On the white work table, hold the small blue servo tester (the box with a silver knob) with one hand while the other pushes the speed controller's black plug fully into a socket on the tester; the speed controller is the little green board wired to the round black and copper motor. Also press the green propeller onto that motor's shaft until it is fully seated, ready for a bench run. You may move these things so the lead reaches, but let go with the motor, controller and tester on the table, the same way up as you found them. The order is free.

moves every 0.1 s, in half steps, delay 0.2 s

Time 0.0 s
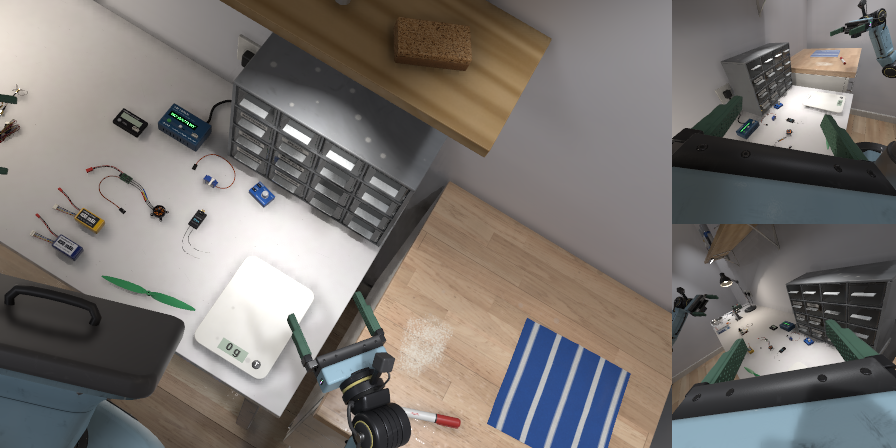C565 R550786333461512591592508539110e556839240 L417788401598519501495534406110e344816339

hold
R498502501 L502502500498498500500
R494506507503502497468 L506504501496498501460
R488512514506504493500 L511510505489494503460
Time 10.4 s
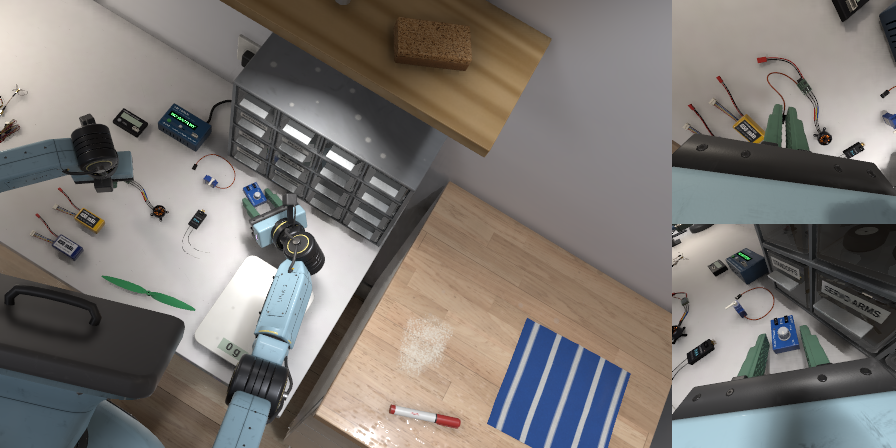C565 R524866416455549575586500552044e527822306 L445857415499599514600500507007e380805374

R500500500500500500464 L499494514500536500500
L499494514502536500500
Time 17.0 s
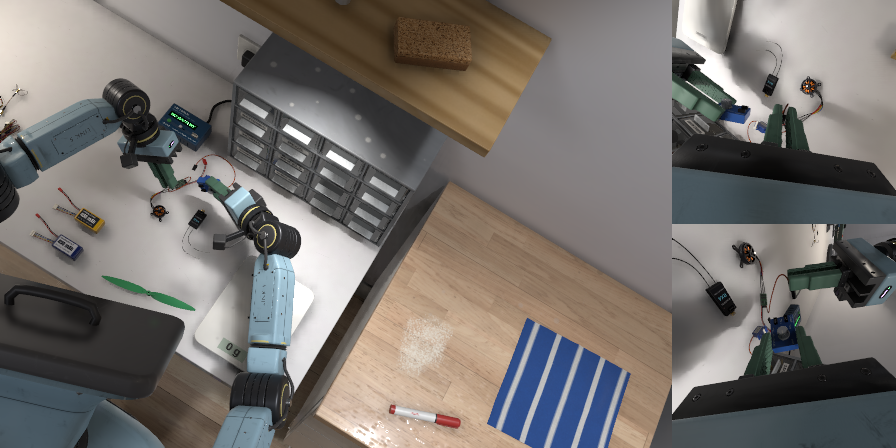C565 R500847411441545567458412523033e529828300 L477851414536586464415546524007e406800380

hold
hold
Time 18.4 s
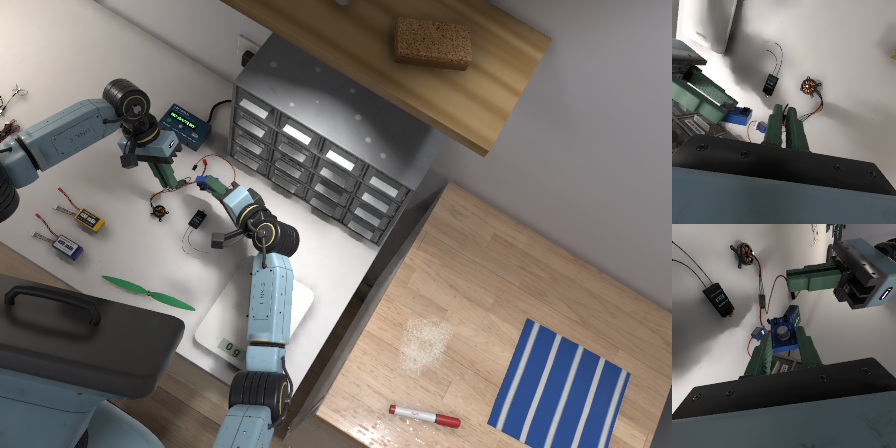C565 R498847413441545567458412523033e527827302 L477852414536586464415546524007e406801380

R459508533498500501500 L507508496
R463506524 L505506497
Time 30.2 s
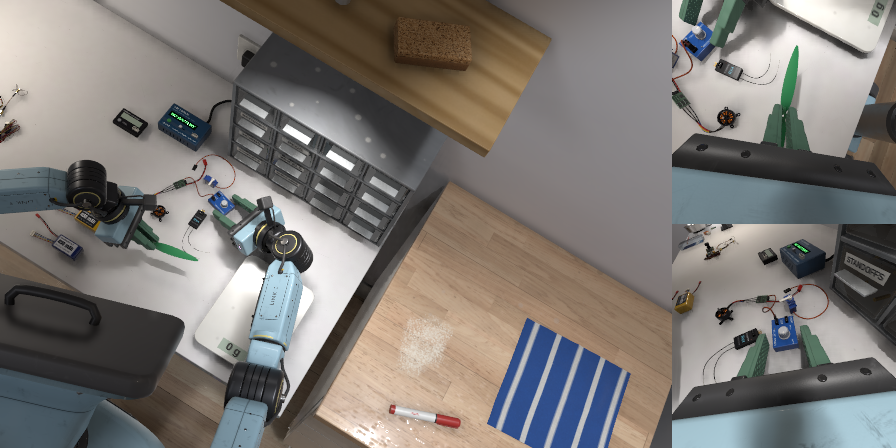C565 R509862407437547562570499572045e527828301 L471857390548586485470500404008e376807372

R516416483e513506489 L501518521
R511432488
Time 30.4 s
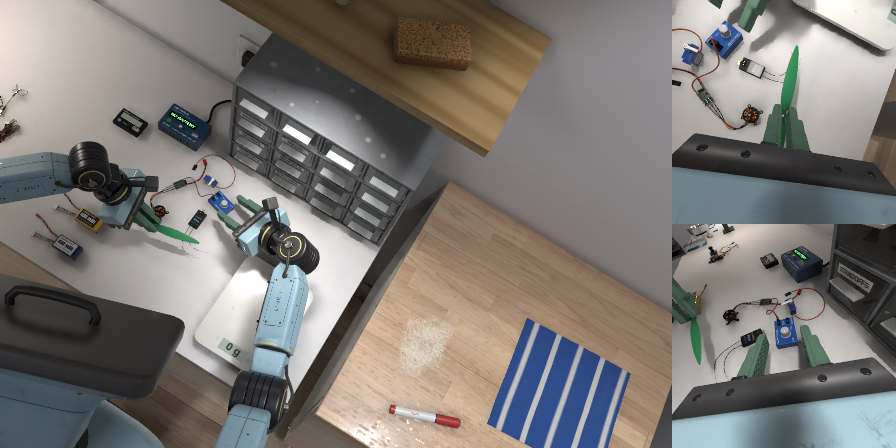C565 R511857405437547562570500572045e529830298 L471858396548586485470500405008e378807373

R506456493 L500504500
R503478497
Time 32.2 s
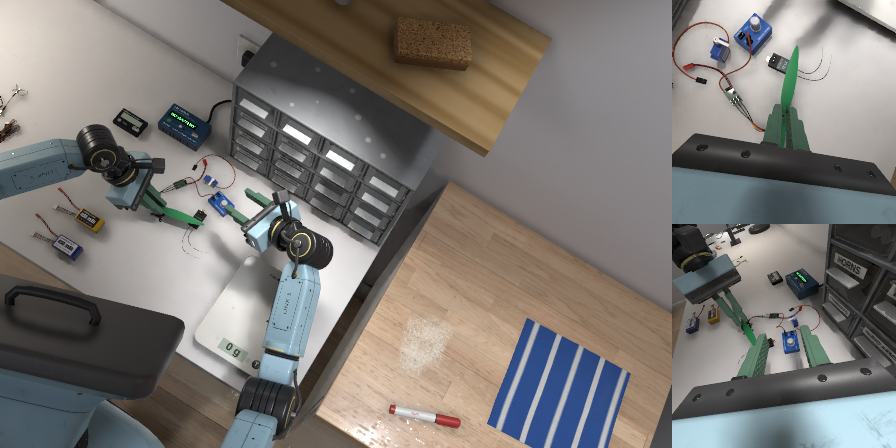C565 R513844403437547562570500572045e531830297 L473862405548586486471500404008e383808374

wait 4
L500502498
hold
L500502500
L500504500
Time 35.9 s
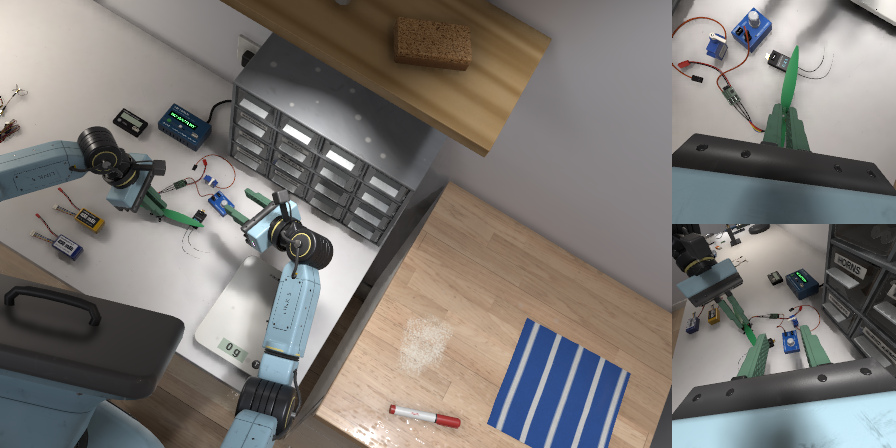C565 R513844403437547562570500572045e531830297 L473864405548587485470500404016e384809374

hold
hold
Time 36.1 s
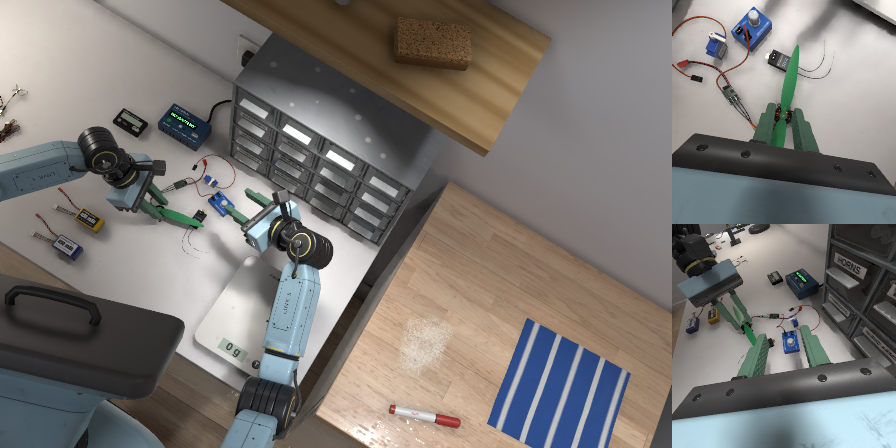C565 R513844403437547562570500572045e531830297 L473864405548587485470500404024e384809374

L498494500
L496486501500500500516
L493472502
L491458504
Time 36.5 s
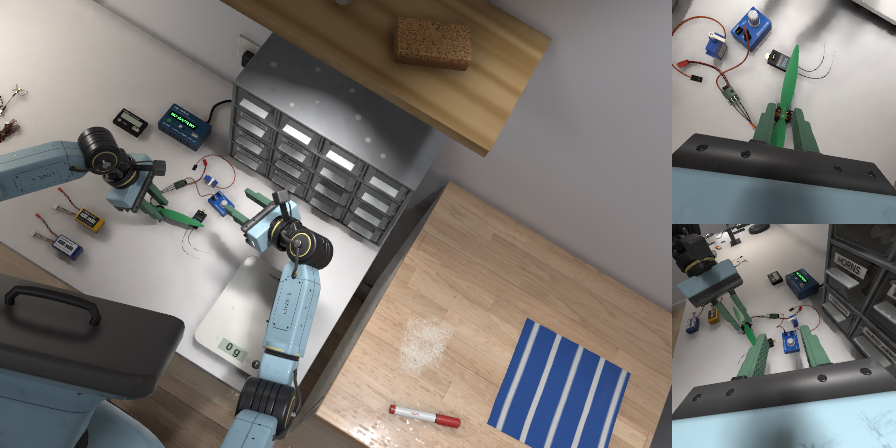C565 R513844403437547562570500572045e531830297 L472863405548587485470500404024e383809374

L486440505
L482428506
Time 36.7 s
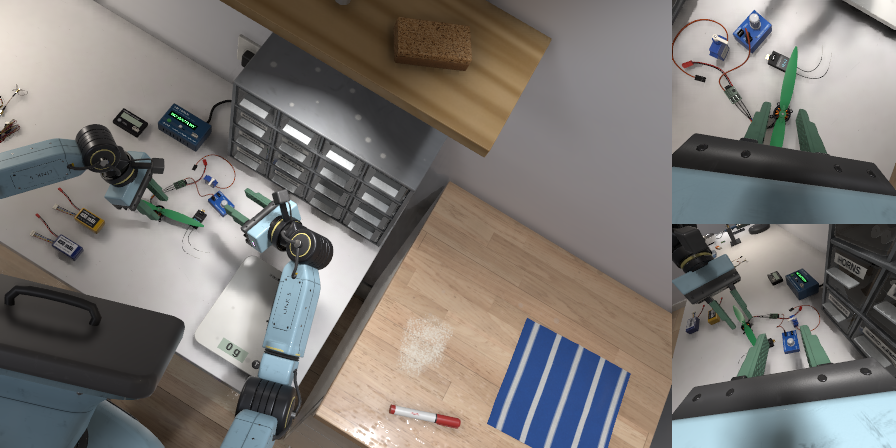C565 R513844403437547562570500572045e531830297 L471858405548587485470500404040e382807374

L483426504
L485434504
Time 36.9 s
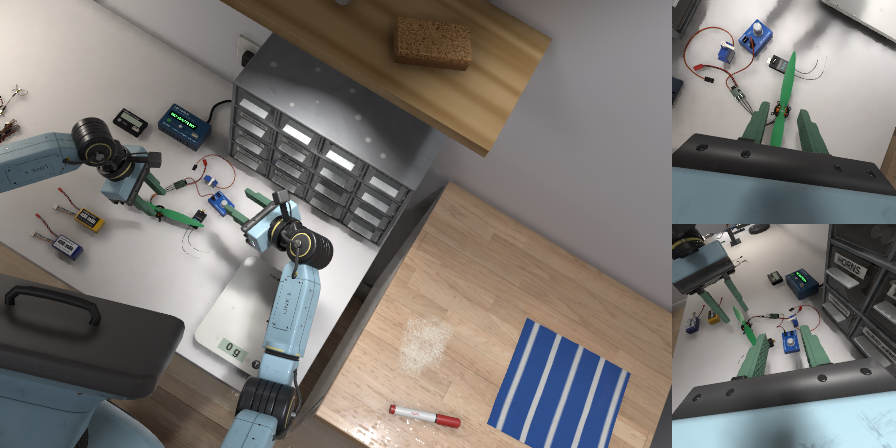C565 R513844403437547562570500572045e531830297 L470853405548587485471500404040e380804375

L491454504
L495472503
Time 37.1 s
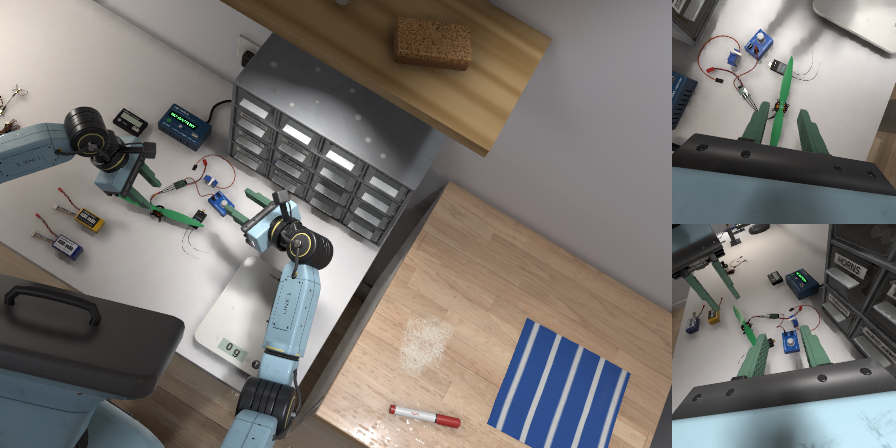C565 R513844403437547562570500572045e531830297 L468845406548587486471500404040e379801376

L498486501
hold
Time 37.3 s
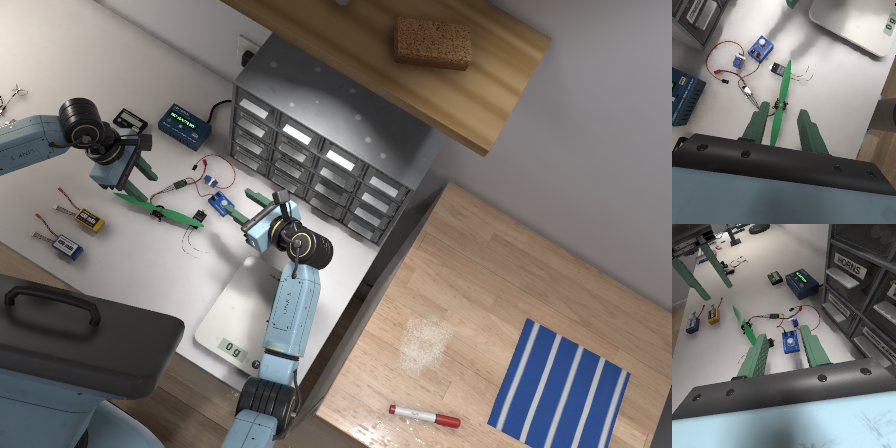C565 R513844403437547562570500572045e531830297 L467840406548587485471500404040e378799376

hold
hold
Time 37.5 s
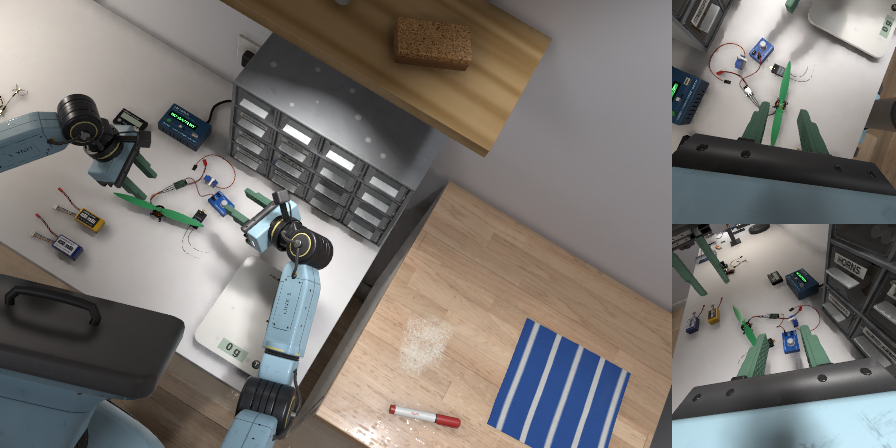C565 R513844403437547562570500572045e531830297 L467839406548587485471500404040e378799376

hold
hold
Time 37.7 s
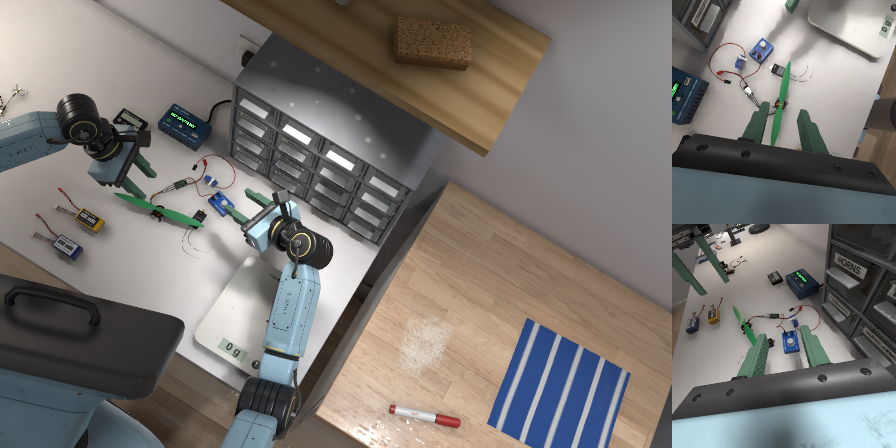C565 R513844403437547562570500572045e531830297 L467839406548587485471500404040e378799376

hold
hold
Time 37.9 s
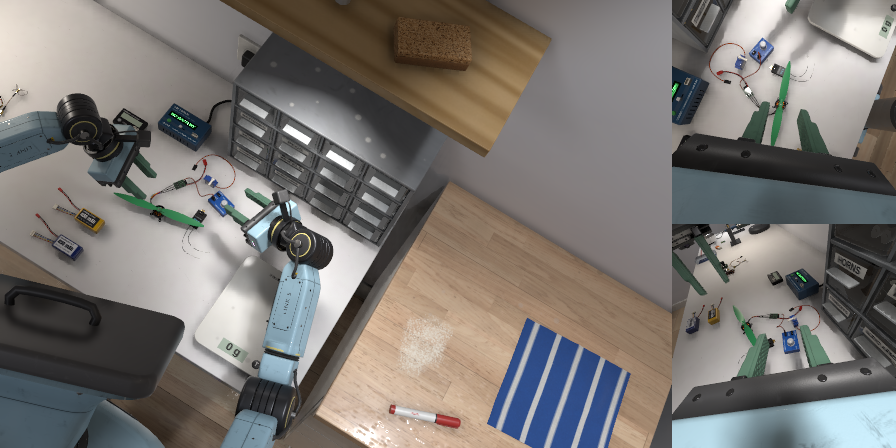C565 R513844403437547562570500572045e531830297 L467839406548587485471500404040e378799376

hold
hold
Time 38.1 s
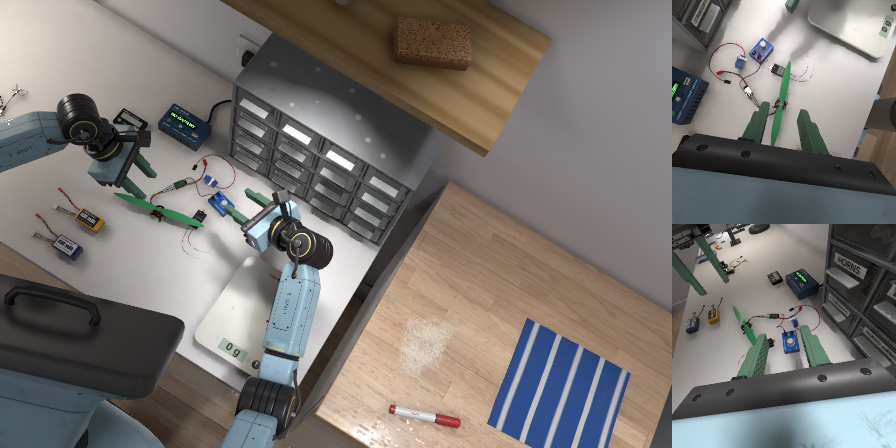C565 R513844403437547562570500572045e531830297 L467839406548587485471500404040e378799376

hold
hold
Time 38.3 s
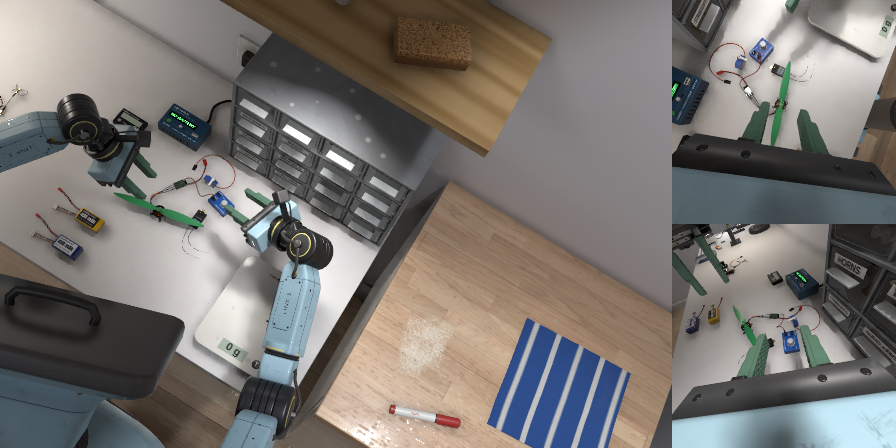C565 R513844403437547562570500572045e531830297 L467839406548587485471500404040e378799376

done
